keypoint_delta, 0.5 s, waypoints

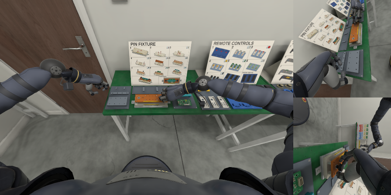R 112 474 380, -37 73 57, -84 0 -54, 31, tips 15 24 125, 24 70 125, 7 69 125, -10 40 66, -21 39 60. L -262 422 367, 0 100 0, -81 1 -58, 11, tips 18 -28 106, 17 -66 108, 7 -43 74, -10 -40 66, -21 -39 59. Base. Head 0 52. Camera 1347, 0 79 62, 100 0 0

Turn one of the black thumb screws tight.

R506503502475493492501494503t500508500i500492500m500492501r500500500l500500500 L500500500496500498503500503t500500500i500500500m500500500r500500500l500500500 B500500500 E499500
